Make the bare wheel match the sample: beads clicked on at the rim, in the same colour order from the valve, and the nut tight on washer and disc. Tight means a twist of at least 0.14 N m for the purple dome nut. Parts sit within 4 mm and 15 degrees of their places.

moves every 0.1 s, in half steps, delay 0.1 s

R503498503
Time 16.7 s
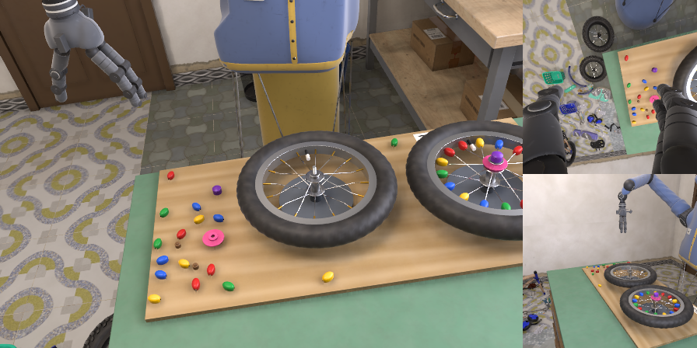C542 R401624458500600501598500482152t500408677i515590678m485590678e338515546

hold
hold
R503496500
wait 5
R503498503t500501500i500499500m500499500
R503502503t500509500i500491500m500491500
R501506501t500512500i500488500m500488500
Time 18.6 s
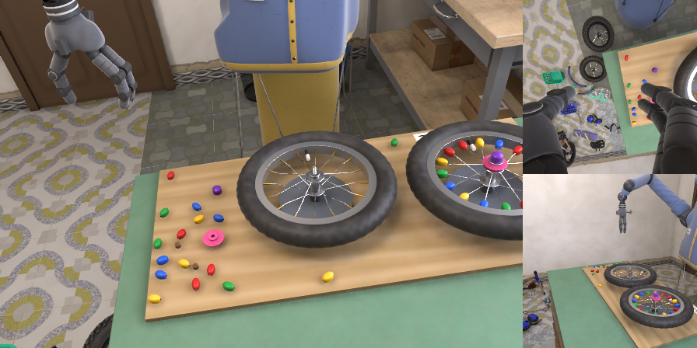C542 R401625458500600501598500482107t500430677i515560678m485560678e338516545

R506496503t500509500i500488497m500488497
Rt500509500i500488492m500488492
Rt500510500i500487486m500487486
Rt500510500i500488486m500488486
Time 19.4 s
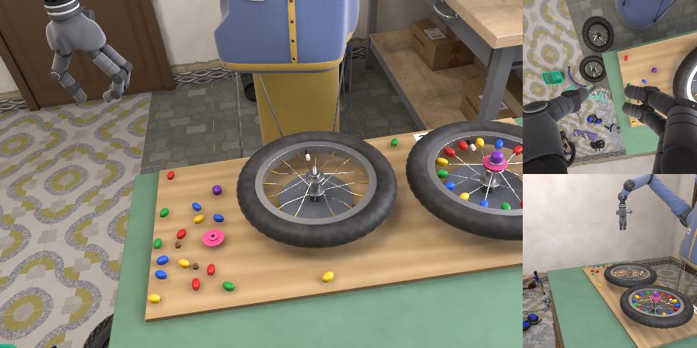C542 R401625458500600501598500482051t500456672i515529660m485529660e338516545

Rt500509492i500495500m500495500
Rt500507497i500496500m500496500
Rt500505499i500497500m500497500
Rt500505500e494498497
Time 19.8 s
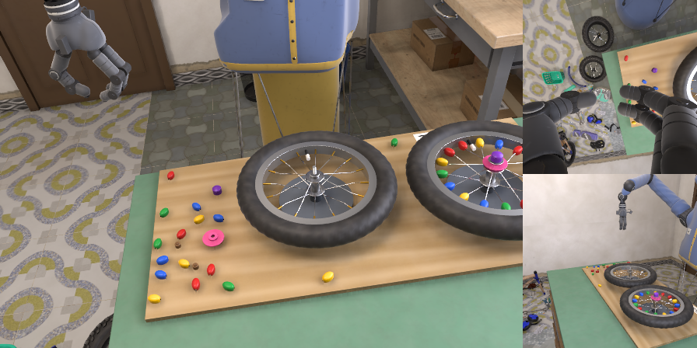C542 R401625458500600501598500482031t500469658i515523660m485523660e338516545

hold
Rt500504499i500498499m500498499e493492493
Rt500503500i500499500m500499500e493494493
R503498500t500502499i500498499m500498499e493490493
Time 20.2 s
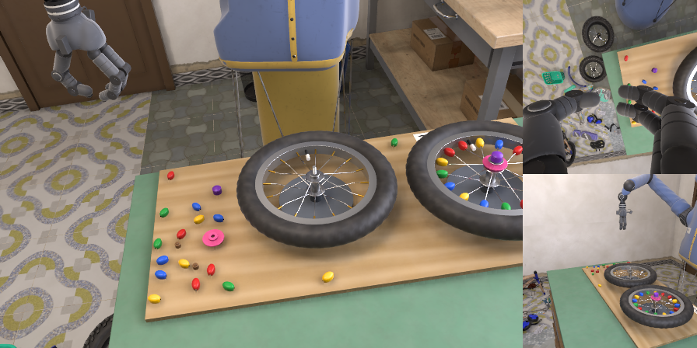C542 R401625458500600501598500482025t500474658i515521660m485521660e337514544

Rt500506498i500495498m500495498e490494493
Rt500502500i500501500m500501500e490490493
Rt500500501i500502501m500502501e489490491
Re491488490
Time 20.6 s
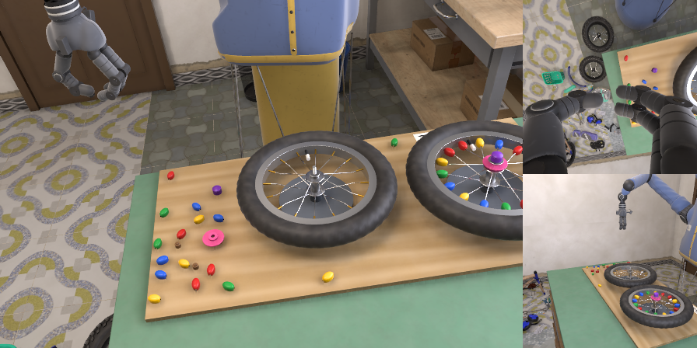C542 R401625458500600501598500482017t500479657i515518659m485518659e337511543

Rt500499501e491486490
Re491484490
Re489484488
Re491484487
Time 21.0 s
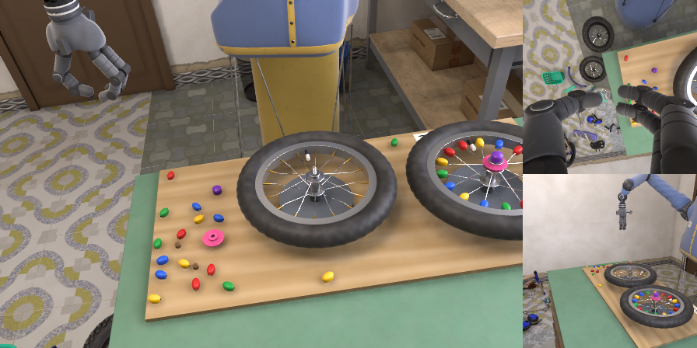C542 R401625458500600501598500482021t500477658i515521660m485521660e336507540

Re491484487
Re491484487
Re489484485
Re489482485
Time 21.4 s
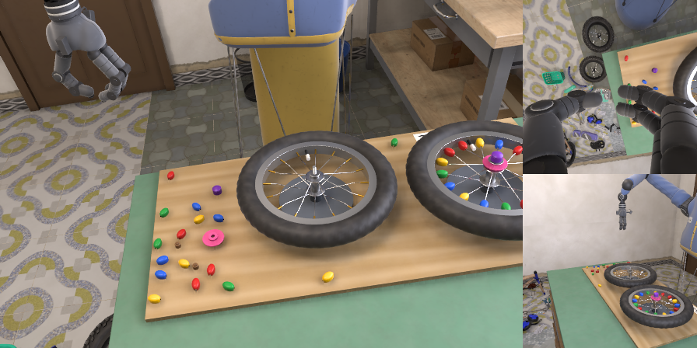C542 R401625458500600501598500482021t500477658i515521660m485521660e335503537

Re491480484
Re491480484
Re491482484
Re492482486
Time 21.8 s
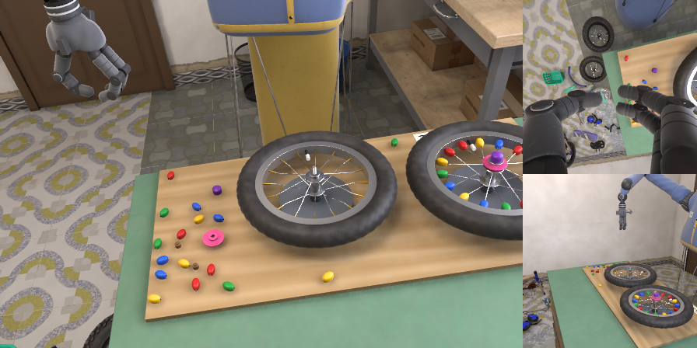C542 R401625458500600501598500482021t500477658i515521660m485521660e334498533

Re492484486
Re492484486
Re492484486
Re494484484
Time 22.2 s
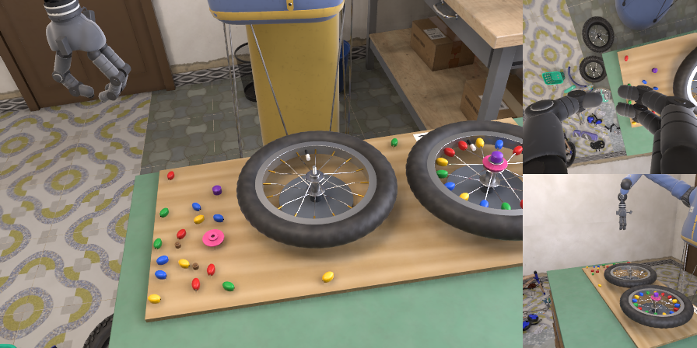C542 R401625458500600501598500482021t500477658i515521660m485521660e333493530

Re494484484
Re494482484
Re494482484
Re494482484
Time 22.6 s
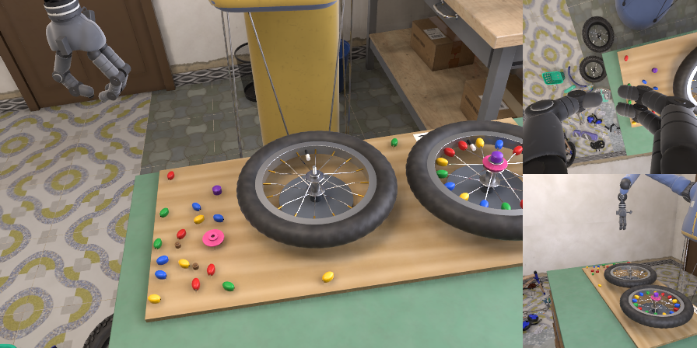C542 R401625458500600501598500482021t500477658i515521660m485521660e333488526

Re495484483
R503496500e496484484
Re495486486
Re495486486
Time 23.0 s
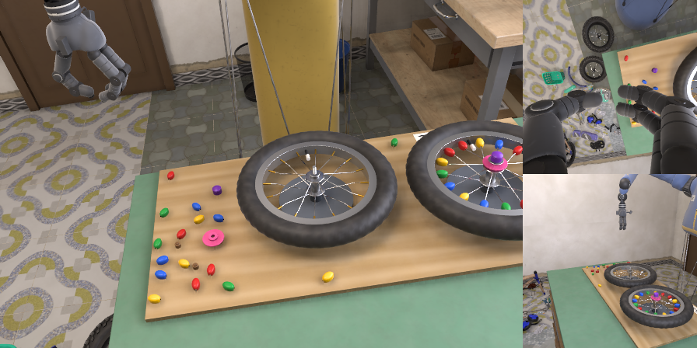C542 R401625458500600501598500482021t500477658i515521660m485521660e333484522

Re495484486
Re496484487
Re496488490
Re496492490
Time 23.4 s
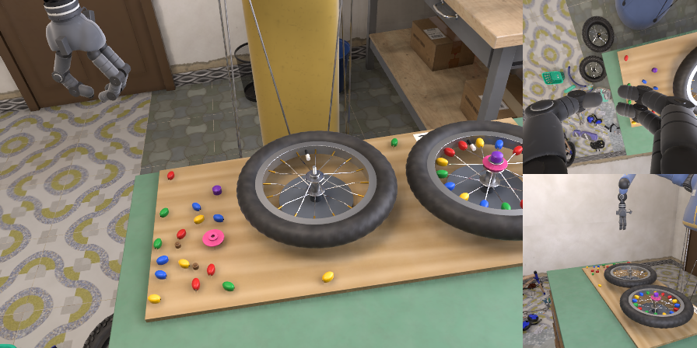C542 R401625458500600501598500482021t500477658i515521660m485521660e333479518

Re496492493
R504494502e496492493
Re496494493
hold
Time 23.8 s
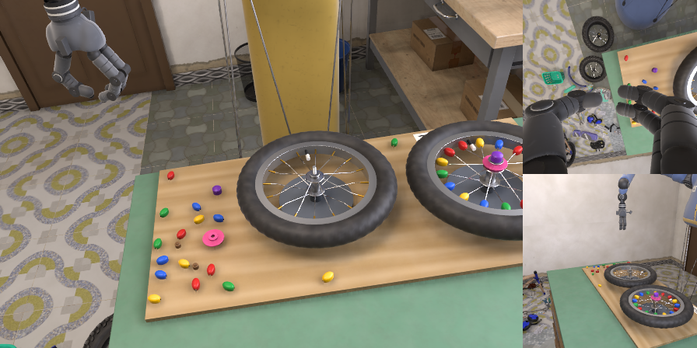C542 R401625458500600501598500482021t500477658i515521660m485521660e333477516

Re497498497
Re497498497
hold
Re496500498
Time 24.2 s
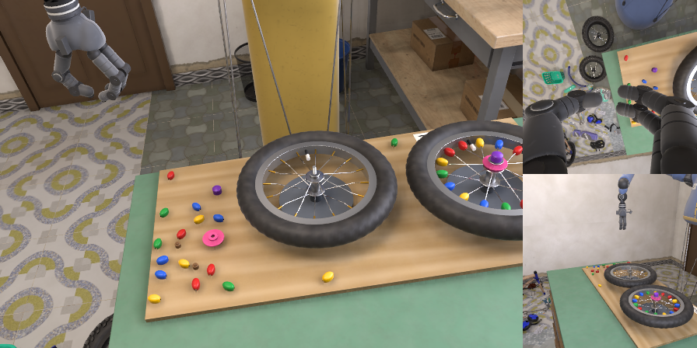C542 R401625458500600501598500482021t500477658i515521660m485521660e333475514

hold
hold
hold
hold
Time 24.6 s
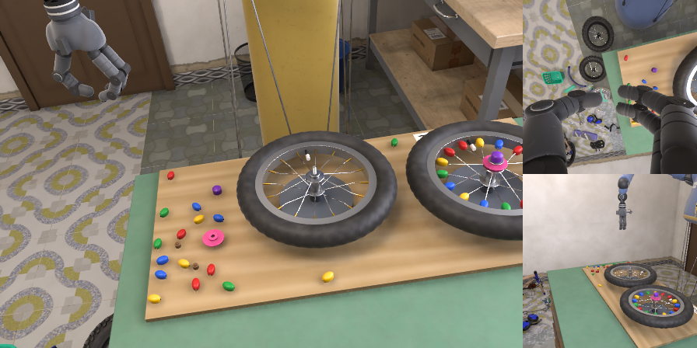C542 R401625458500600501598500482021t500477658i515521660m485521660e333475514

R501496501
R500496503 B500500501
R497496506500502500500 B500500502
R493496510 B500500505
R490496512500504500500 B500500507
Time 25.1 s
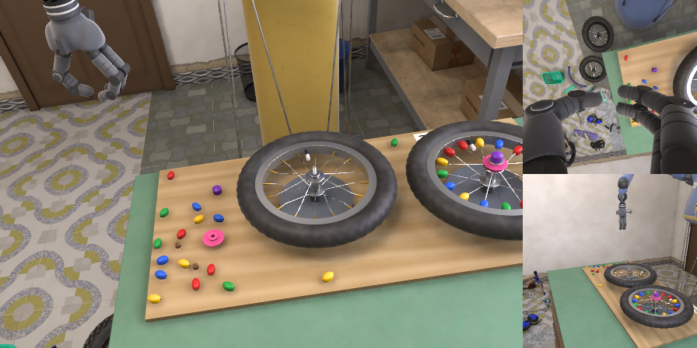C542 R401625458500600501598500482021t500477658i515521660m485521660e333475514

R485496514 B500500509
R481498518500504500500 B500500511
R476498522499506501500 B500500513
R474498524499506501500e477504532 B500500515
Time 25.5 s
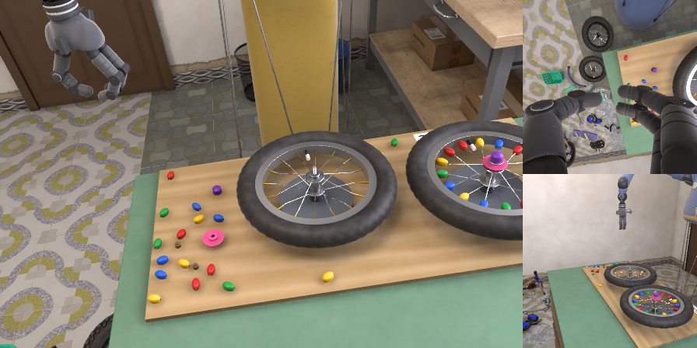C542 R401625458500600501598500482021t500477658i515521660m485521660e332475514

R472496526501506501500 B500500516
R469496528501508501500 B500500518
R465498530500508500500 B500500519
R462496532500508500500 B500500521
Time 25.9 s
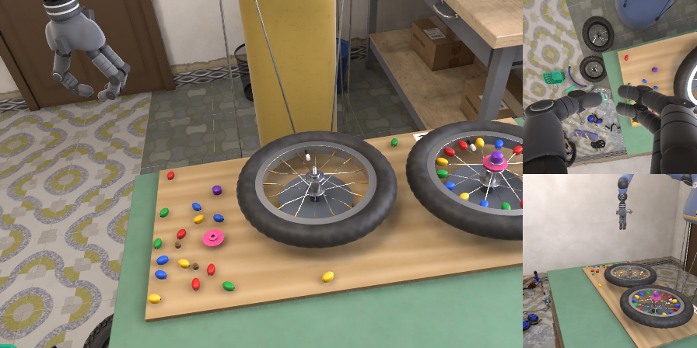C542 R401625458500600500598500482021t500477658i515521660m485521660e331476513

R460496534500508500500 B500500522
R459498535500510500500e467508552 B500500523
R457498536501510501500e465508554 B500500524
R457496536501510501500 B500500524
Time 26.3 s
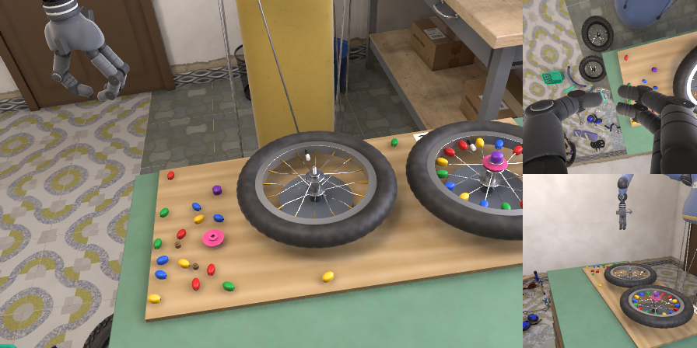C542 R400625458500600500598500482021t500477658i515521660m485521660e328478513

R457498539501510501500 B500500525
R456498538500510500500 B500500525
R455498539500510500500 B500500525
R455496539499510501500 B500500525
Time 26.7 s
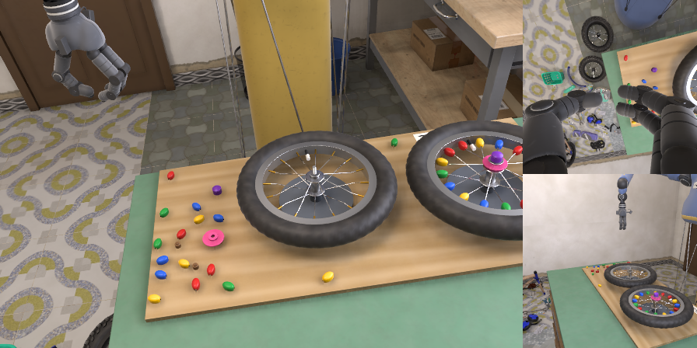C542 R401625458501600501598500482021t500477658i515521660m485521660e326482512

R456496538500510503500e455538569 B500500525
R459496535501508501500e456544568 B500500524
R460498534501508501500e458544566 B500500523
R460498534501508501500e462544562 B500500522
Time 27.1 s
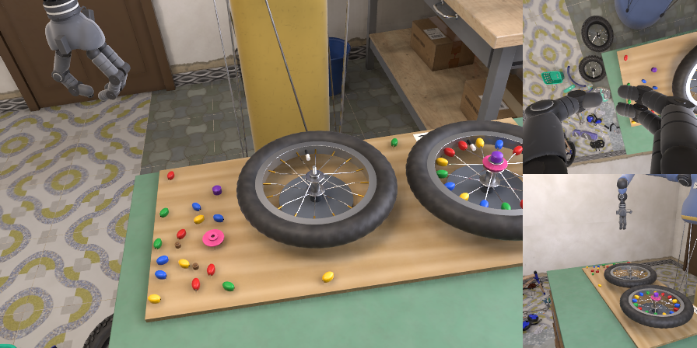C542 R401624458501600500598500482021t500477658i515521660m485521660e322490514

R462498532501510501500 B500500521
R466498531499508501500 B500500520
R468498530499508501500 B500500518
R471498527501506501500 B500500517
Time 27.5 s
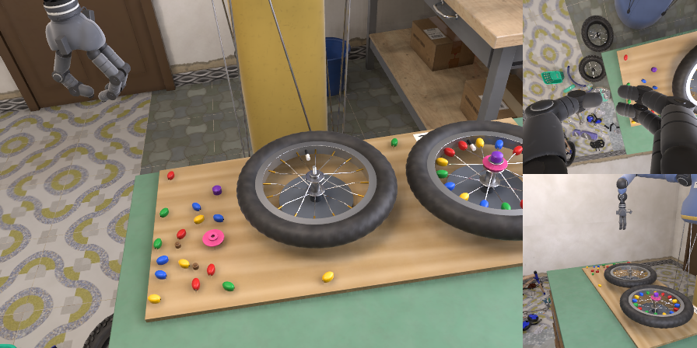C542 R401625458500600500598500482021t500477658i515521660m485521660e320498516

R472498523501506501500 B500500515
R478498520501506501500 B500500513
R481498518 B500500511
R484496515499504501500 B500500509
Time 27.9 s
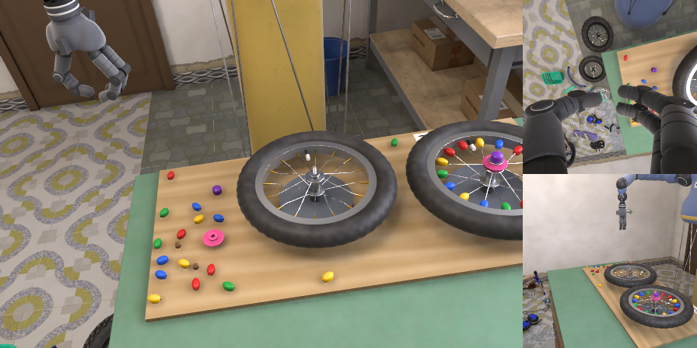C542 R401625458500600501598500482021t500477658i515521660m485521660e318506517

R490496512 B500500508
R494498511 B500500506
R498498507
hold
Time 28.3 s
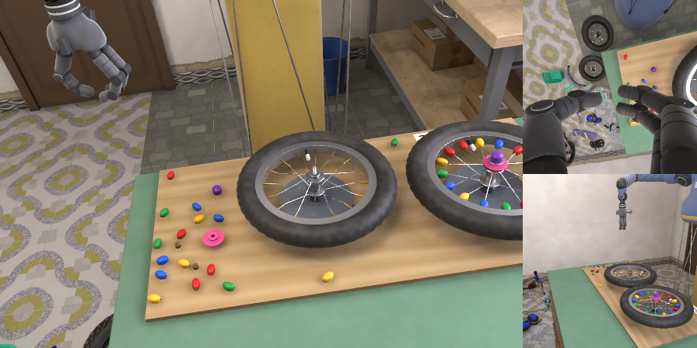C542 R401625458500600500598500482021t500477658i515521660m485521660e318510518

hold
R510516507500496500500
R516536512500492500500e503508489
R525558515500486500500
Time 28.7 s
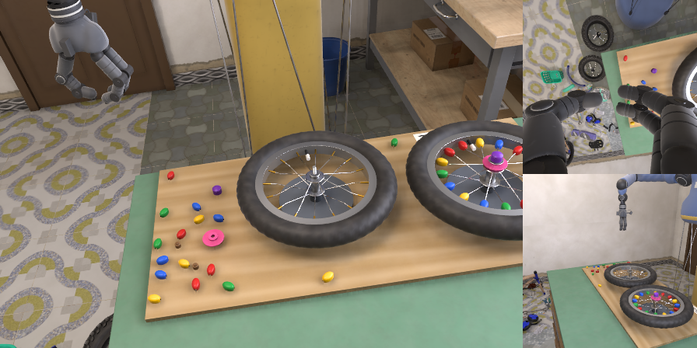C542 R402627459500600500599500484021t500477658i515521660m485521660e318510517

R532572517500482500500
R535586520497480500500
R537594523497480500500
R539596524499478499500
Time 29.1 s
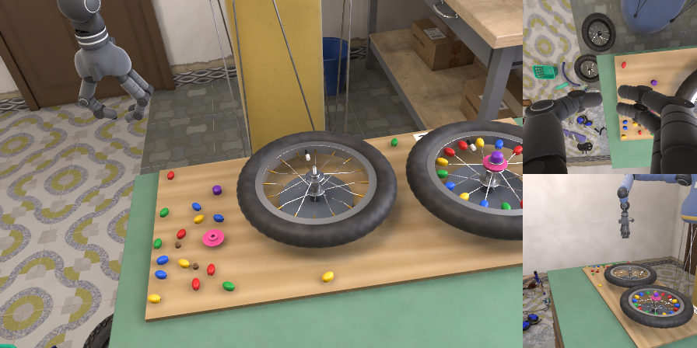C542 R408644462499600500600501497021t500477658i515521660m485521660e323508506

R539596521499478499500
R536598521497480497500
R536600521497480497500e541536435
R533594521499480499500e544538438
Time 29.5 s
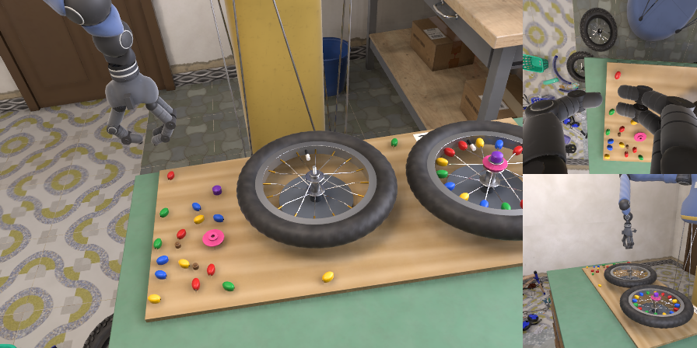C542 R416666467499600500599501512021t500477658i515521660m485521660e333511489

R530584518499482499500
R524566514497486497500
R516546512497490497500e501544499
R510526507e493534510
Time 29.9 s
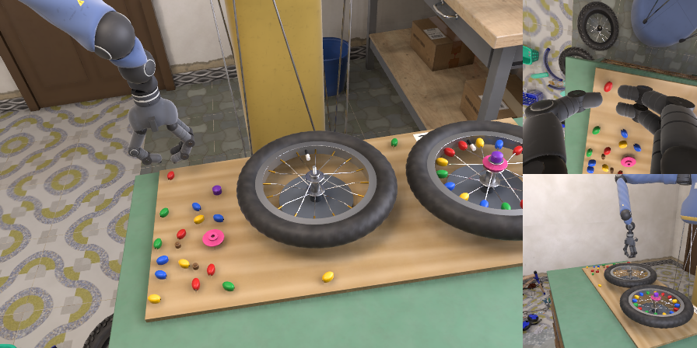C542 R421681470499600500597501523021t500477658i515521660m485521660e343519476

Re491516511
hold
hold
hold
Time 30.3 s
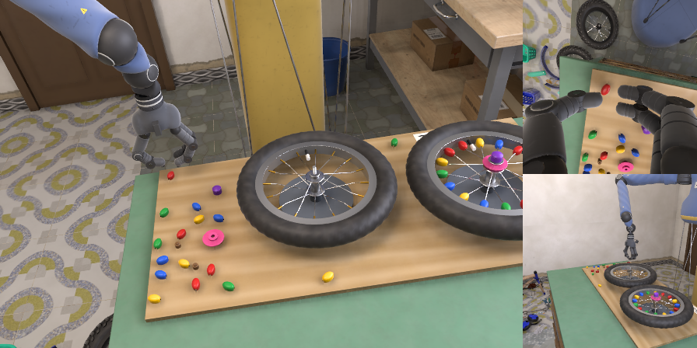C542 R422685470500600500597500525021t500477658i515521660m485521660e343523477

hold
hold
R500496503
hold
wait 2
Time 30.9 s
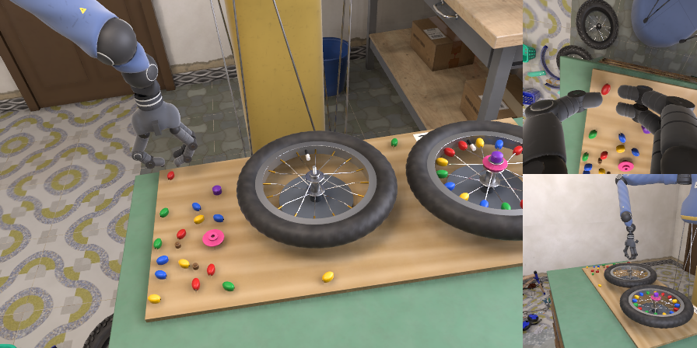C542 R422685470500600500597500525021t500477658i515521660m485521660e342523477

R495504507500512500500e485514519
R488510511500522500500e476530536
R487518512500522500500e475532534
R490522507500516500500e486532524
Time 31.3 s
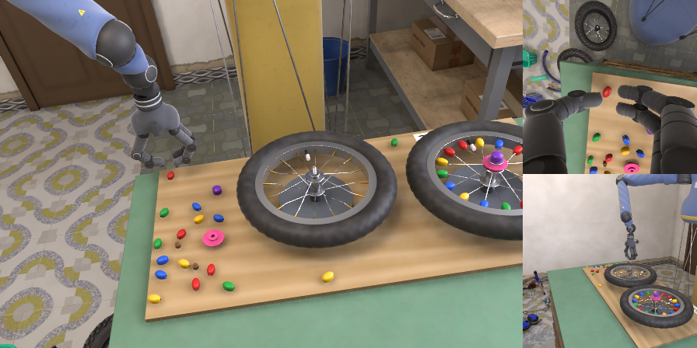C542 R421686471500600500598500518021t500477658i515521660m485521660e340526480

R497526503e489534518
R500526503500504500500e492532515
R501526501e494532514
R501522501e494524511
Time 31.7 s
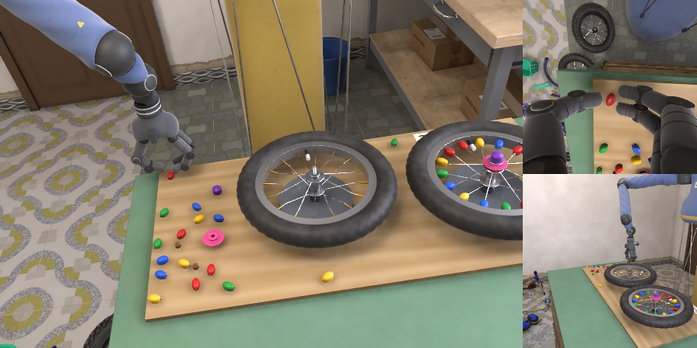C542 R420692472500600500599500510021t500477658i515521660m485521660e338533483

R501512504
hold
R501498501
hold
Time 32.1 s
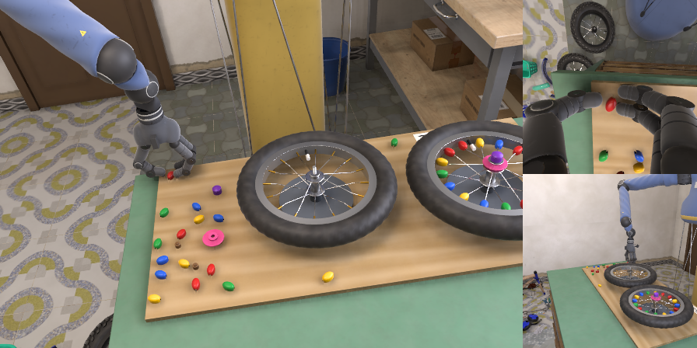C542 R420695472500600500600500510021t500477658i515521660m485521660e338536484

hold
R501500501
Re494510511
R501500501
hold
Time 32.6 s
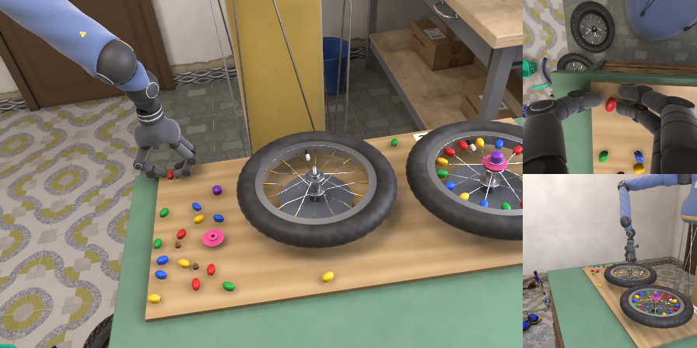C542 R420696472500600500600500510021t500477658i515521660m485521660e338537484

hold
R501492501
R501484501t500505500i500496500m500496500e489500515
Ri500495500m500495500e489502515
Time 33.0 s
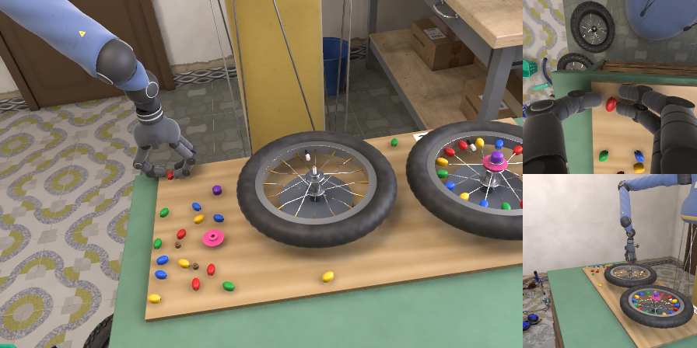C542 R420695472500600500600500510021t500477658i515521660m485521660e337537485

Rt500505500i500495500m500495500
Rt500503500i500495500m500495500
Rt500503500i500495500m500495500
Rt500503500i500495500m500495500
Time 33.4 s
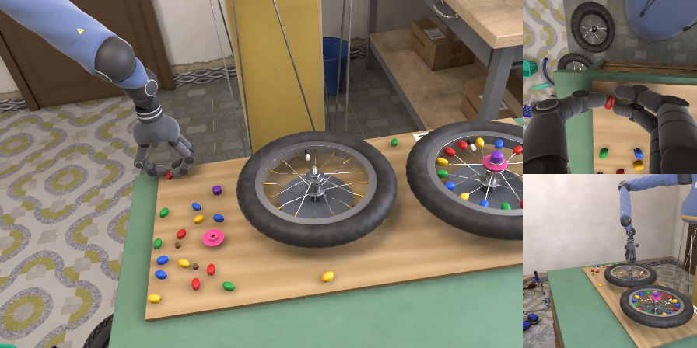C542 R420694472500600500600500510009t500483659i515515660m485515660e336537487

Rt500499500i500495500m500499500
Ri500495500m500500499
Rt500501499i500500499m500499499
Rt500503499i500500499m500497499
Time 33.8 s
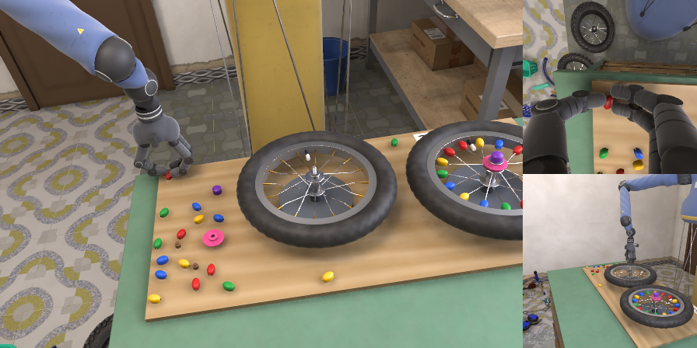C542 R420694472500600500600500510006t500483659i515509660m485513660e336537487

Rt500505498i500499499m500496499
Ri500498499m500495498
hold
Rt500505497
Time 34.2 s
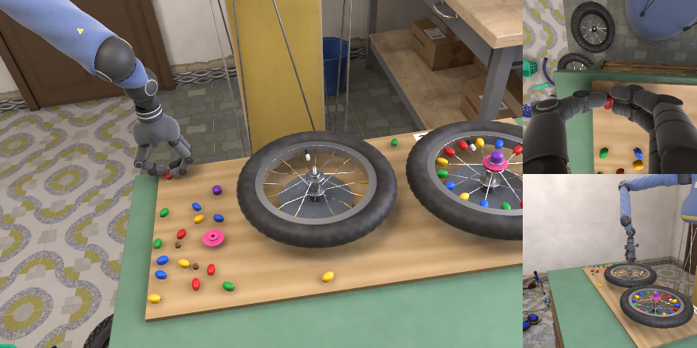C542 R420694472500600500600500510005t500484659i515508659m485514660e336537487

Ri500499500
hold
Rm500494498
Rt500504498m500495498
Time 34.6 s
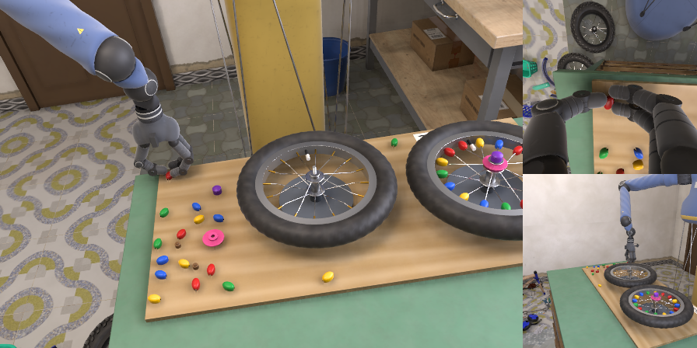C542 R420694472500600500600500510004t500484659i515507659m485514661e336537487

Rt500501499m500498499
Rt500499500i500501500m500501500
Rt500498500i500503500m500502500
Rt500496500i500504500m500504500
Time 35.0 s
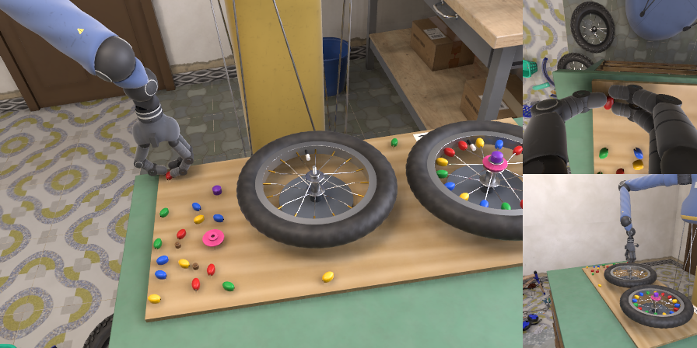C542 R420694472500600500600500510005t500483659i515508659m485514660e336537487

Rt500494500i500510501m500506500
Rt500497500i500509501
Ri500507501
Ri500504501m500501500
